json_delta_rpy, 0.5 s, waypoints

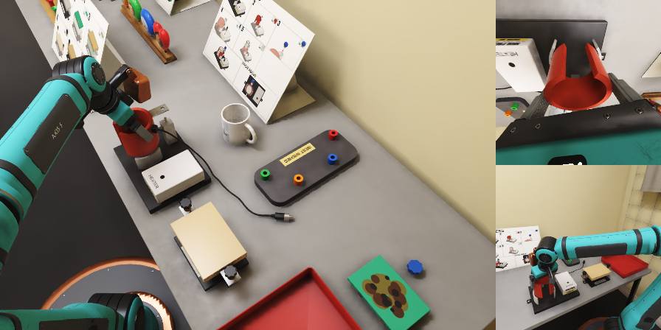R 238 385 132, 29 17 -94, -50 86 0, 102. Camera 344 -358 867, 15 58 -80, 96 -29 -2

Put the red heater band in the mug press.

{"arm": {"position": {"x": -0.3, "y": 0.5, "z": -12.7}, "rotation": {"roll": 0.1, "pitch": -0.1, "yaw": 0.0}, "grip": 0.83}}
